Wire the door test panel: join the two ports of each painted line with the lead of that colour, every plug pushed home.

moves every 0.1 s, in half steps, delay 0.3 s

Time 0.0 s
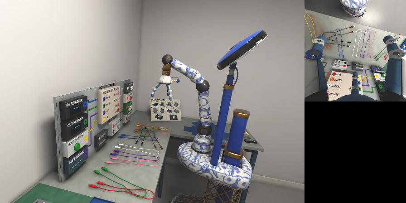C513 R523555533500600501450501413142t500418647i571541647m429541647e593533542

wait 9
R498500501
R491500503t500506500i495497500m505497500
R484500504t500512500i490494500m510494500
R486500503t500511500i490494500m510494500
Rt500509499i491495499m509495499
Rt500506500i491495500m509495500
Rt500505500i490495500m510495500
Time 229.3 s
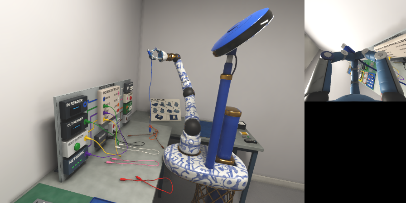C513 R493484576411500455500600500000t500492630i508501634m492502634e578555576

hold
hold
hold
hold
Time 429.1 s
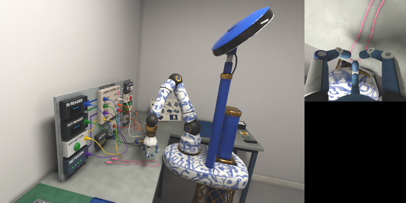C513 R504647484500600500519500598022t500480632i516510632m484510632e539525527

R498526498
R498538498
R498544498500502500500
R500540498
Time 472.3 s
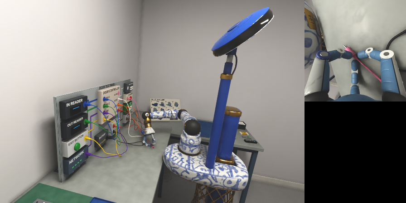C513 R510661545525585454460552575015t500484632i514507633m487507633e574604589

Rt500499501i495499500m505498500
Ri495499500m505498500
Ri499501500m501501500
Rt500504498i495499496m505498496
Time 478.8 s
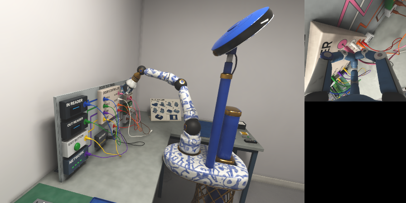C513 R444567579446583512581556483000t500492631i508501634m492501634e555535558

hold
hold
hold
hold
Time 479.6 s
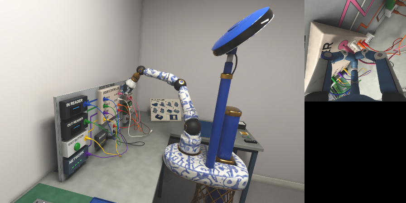C513 R443567579446583512581555483000t500492631i508502635m492502634e554536558

R478498505t500512490m526487475
R474500505i474488475
R474500503t500512490
R476502503
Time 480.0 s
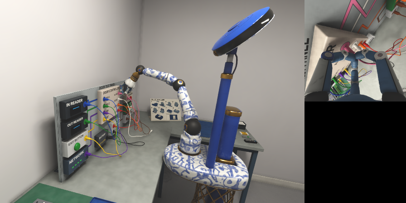C513 R441566580446583512581555483000t500493631i508502635m492502635e551537558

R478506501
R482502501i474485474
R484500503
hold
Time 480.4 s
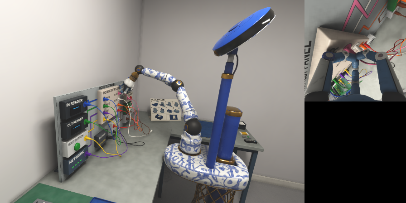C513 R440566580446583512582555483000t500495630i508505635m492505635e549538558

R484500503
Rt500511491
hold
hold
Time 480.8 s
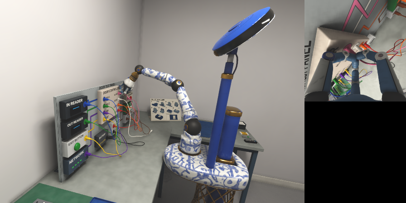C513 R440566580446583512582555483000t500495630i508505635m492505635e549538558

Re489524521
R482502503m527484474e484544537
R482504503i473484474e480552541
Re476554537
Re470558534
R482506501t500511490e464560530
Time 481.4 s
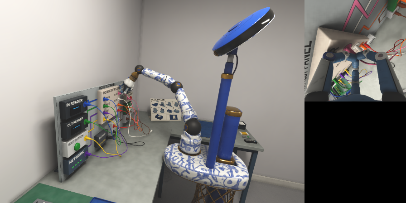C513 R440565580446583512582555483000t500495630i508505635m492505635e548544564

R482506501498498500500e459562524
Re463550514
hold
hold
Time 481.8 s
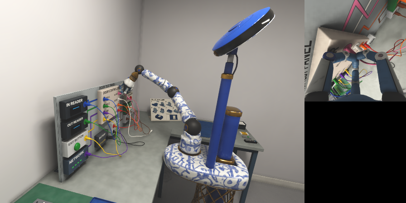C513 R440565581446583512581555483000t500495631i508505635m493505635e542556571

R484506501
R486504501t500507492i477487478m522486478
R488498501t500497498i491494489m509494489
R492492498t500488502i505503496m494503496
R502478498t500486503i509505497m491505497
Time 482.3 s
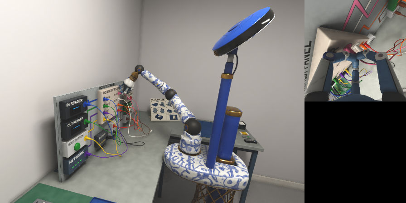C513 R440565581446583511581555483000t500495631i508505635m493505635e540559572

R520466495500502502500i509505498m490505498
R558478491500512500500t500491502i507503500m493504501e545492516
R592502491500524498500t500498500i502501501m497501501e578502532
R604532498500534498500m500500501e596510535
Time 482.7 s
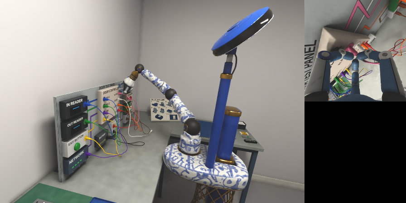C513 R441561580445583511581556482018t500482633i515509632m486509632e542557571

R600560505498544498500e598514531
R591580513498550498500e588518525
R583590519498554496500e571518518
R573598524498556496500
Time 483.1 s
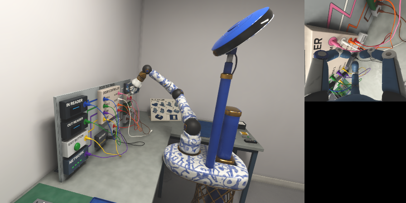C513 R462567580449583525574556463023t500480633i517510633m483510633e561559578

R566600526498558496500
R560602529498560496500e528512504
R556604531498560496500e514516507
R550604531498558498500e504518508
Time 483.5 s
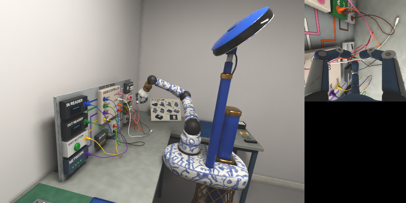C513 R478588585464583542553556436023t500480633i517510633m483510633e575562581

R548606533498558498500e498520508
R546608534498558498500e491526511
R542608536500556498500e486510505
R540608538500552498500e484512505
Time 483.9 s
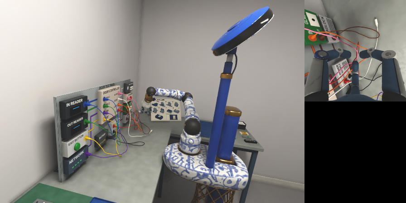C513 R490611593485584552521554419023t500480633i517510633m483510633e577567583

R536606536500548498500e483530511
R530598532498540500500e483546515
R522586529500530500500e485544513
R513560519500518500500e490534509
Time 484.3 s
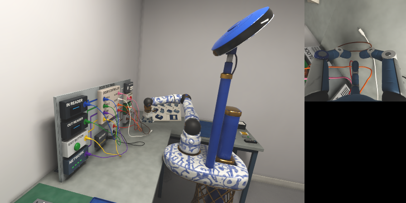C513 R499635601507584553488554416023t500480633i517510633m483510633e574571585

R505536512
R502516506
hold
hold
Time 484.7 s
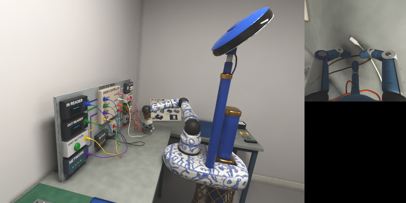C513 R503649606515585551475553419023t500480633i517510633m483510633e572579587

hold
R504508508
R511518517500498500500
R517526525500496500500
R522530527500496500500
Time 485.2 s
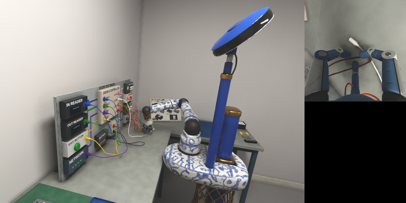C513 R503649606515585551475553419023t500480633i517510633m483510633e572580587

R517530521
R509526512
R502520504
R502514502
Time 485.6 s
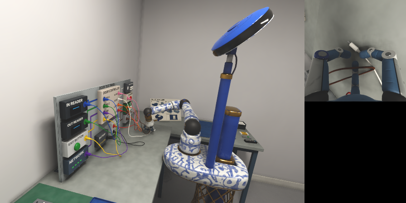C513 R507656612514585551477553418023t500480633i517510633m483510633e576582587

Re500510502
R500502500
hold
hold
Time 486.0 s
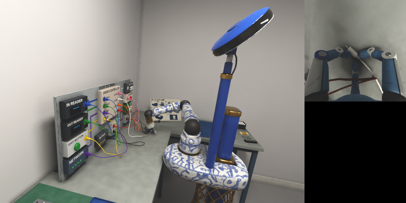C513 R508659613514585551477553418023t500480633i517510633m483510633e577584588

hold
R500500500500500498500
R500502500
hold
R500504500
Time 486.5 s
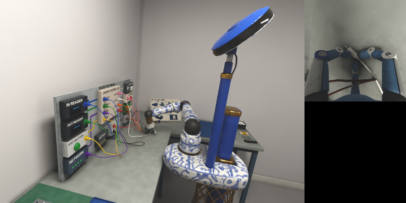C513 R508660613514585551477553418023t500480633i517510633m483510633e576585588

hold
R500502500
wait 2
R502504496
R504504494t500503500i498499500m502500501
Rt500505500i496498501m504499501
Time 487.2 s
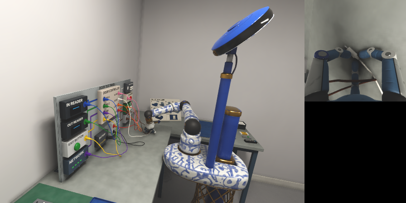C513 R507660613514585551478553418022t500480633i517509632m483509632e576585588

R502504498t500505500
Rt500499500i496498500m505499500
Rt500499500i495498500m505498500
Ri495498500m505498500
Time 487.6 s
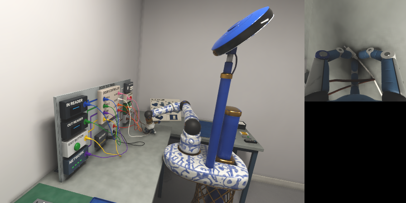C513 R508660612514585551477553418017t500483633i514508633m485507633e576585588

Ri495498500m505498500
Ri495497500m501501500
Ri495497499
Rt500504499i495497496m506498496
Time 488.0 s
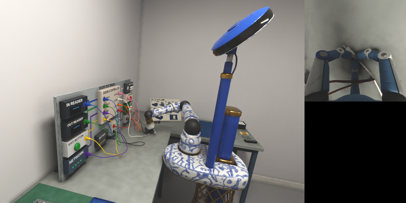C513 R508660612514585551477553418010t500483632i509505633m489505633e576585588

Rm507497496
R500498502
R500492502i495498496
R500486502t500502500m507498496
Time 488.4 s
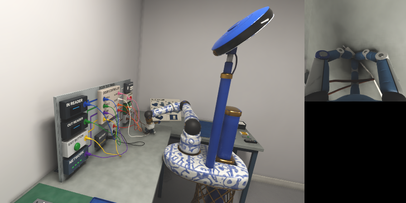C513 R508660612514585551477553418008t500484632i507504633m490504633e576585588

R500482500t500502499i493497495m508497495
R500474498t500503499i492497495m509497495
R500470500i491496494m509496494
R500472500t500503499i490497493m510497494
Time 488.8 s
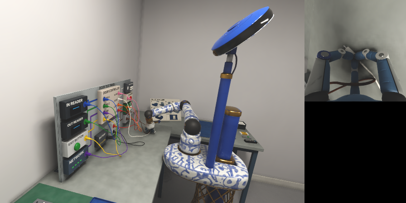C513 R508659612515585551478553418006t500486631i508503633m491504633e576584588

R500478500t500503499i489497493m511497493
R500486500t500503499i488496492m512496492
Rt500503499m513496492
Rt500504498i486495490m513496491
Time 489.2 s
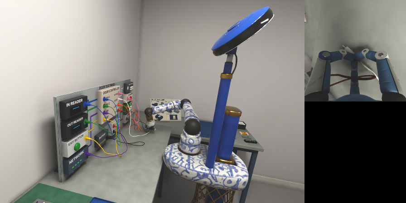C513 R508652612514585551478553418002t500490630i508501633m491502633e577579587

Rm514495490
R500498500t500505497i484495488m515495489
R498486494i484494488m516494488e504500500
R495466490500498500500t500506497i483494487
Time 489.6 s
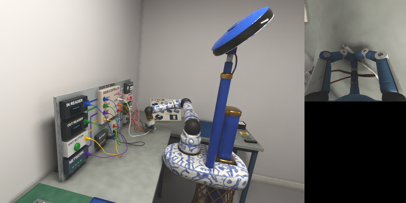C513 R508651612515585551478553418002t500490630i508501633m491501633e577579587

R489436487498486494500t500506496i482494486m517494486
R481408485497474488500t500507496i482493486m518493486e497450486
R473394491497462482500t500508495i481493484m519493485e491444482
R470390502499454478500i480492484m519492484e489442479
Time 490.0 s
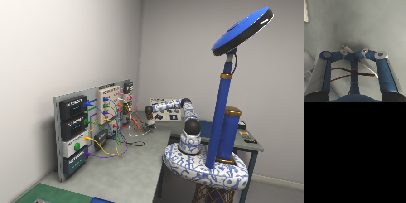C513 R507646610514585551479553418001t500491630i508501634m492501633e577575586

R468394510501450476500t500509494i479492482m520492483e489446477
R469398514503448476500m521492482e489454479
R467404520507448476500t500510494i478491481m521491482e489460481
R465408524509448477500t500510493i477491480m522491481e491464480
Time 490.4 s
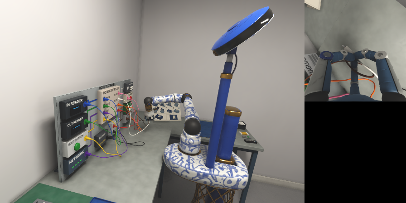C513 R501623609510584554512553416001t500491630i508501634m492501634e575563581

R465410524511446477500i477490479m523490479e493466480
R467412526515446479500t500511492i476490478e497470482
R465414528517448481500t500512491i475490477m524490477e499474484
R462414530517448481500e499480488
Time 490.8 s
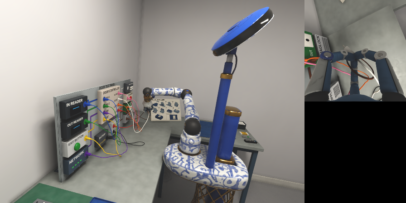C513 R494603614503580560552550431001t500491630i508501634m492501634e573555577

R456414530519446483500i475489476
R452416533521446485500
R442418535523448489500t500513491
R432424536524450491500
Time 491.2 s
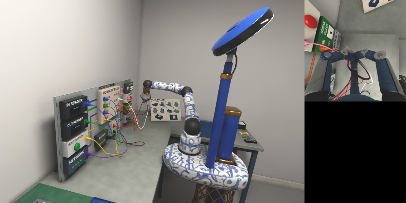C513 R485583620489573568581546463001t500491630i508501634m492501634e572550574

R428442532522458493500m525489476
R429462526516468495500
R445480517510480499500e462516506
R464490508
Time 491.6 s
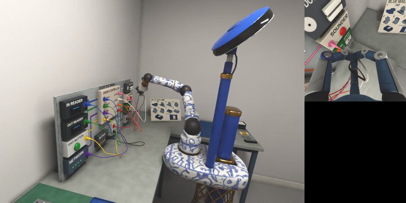C513 R472566627470564571592540503000t500492630i508501634m492502634e567549573

R482496503
hold
R500500500500500500500
Ri474489475
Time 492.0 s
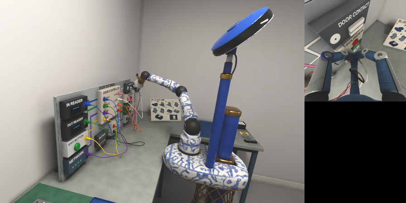C513 R461562631462560571591538516000t500492631i508501635m492502634e560551573

hold
hold
Rt500513490
hold
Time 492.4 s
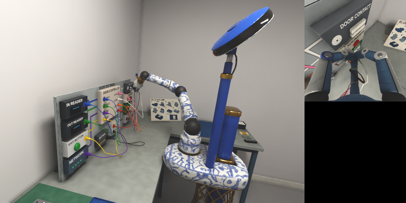C513 R461562631462560571591538516000t500492631i508501635m492502634e560551574

hold
hold
hold
R496496500500498502500
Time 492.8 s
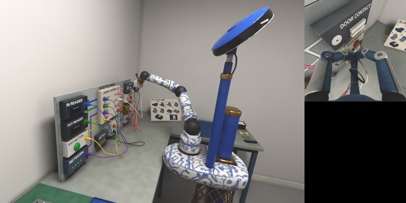C513 R461562631462560571591538516000t500492631i508501635m492502634e560552574

R490492501500496502500
R488490501500494504500
R486492501502494504500
R488494503
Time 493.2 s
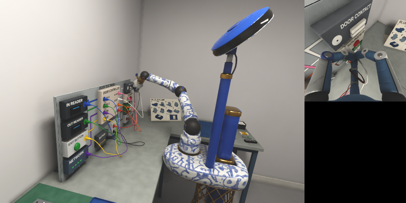C513 R460562631461559570590539517000t500492631i508501635m492502634e560552574

R490498501500498500500
R492502500
R494504502
R494506502
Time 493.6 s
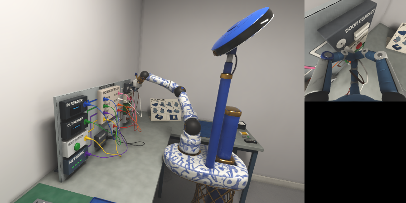C513 R457561632458558570589540521000t500492631i508501635m492502634e559552574

R494506502
R494502502
R492498500i474488475
hold
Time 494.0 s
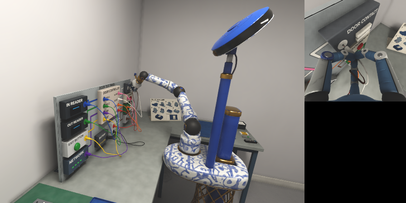C513 R456562632457558569589540521000t500492631i508501635m492501634e558553574

hold
R494500500
hold
hold
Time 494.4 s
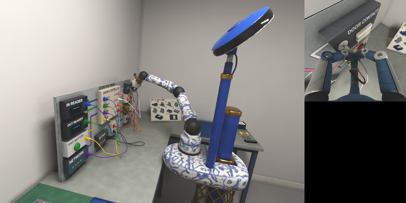C513 R455562632458558570589540521000t500492631i508502635m492502634e557553574

hold
hold
hold
hold
